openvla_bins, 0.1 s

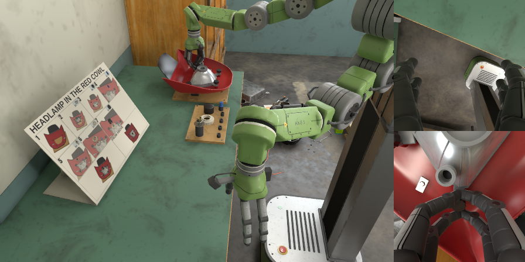R -10 -328 1522, 2 79 61, -90 27 -33, 0, tips 19 -2 144, 18 7 146, -18 6 146, -18 -2 144. L 114 194 734, 2 79 61, -20 -60 78, 126, tips 18 74 147, 18 -74 147, -18 -74 147, -18 74 147. Base. Camera 730, -2 -79 -61

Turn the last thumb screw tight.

128 128 129 129 164 155 1 128 128 128 128 128 128 128 128 128 128 128 128 128 128 128 128 128 128 255 128 128 128 128 128 128 128 128 128 128 128 128 128 128 128
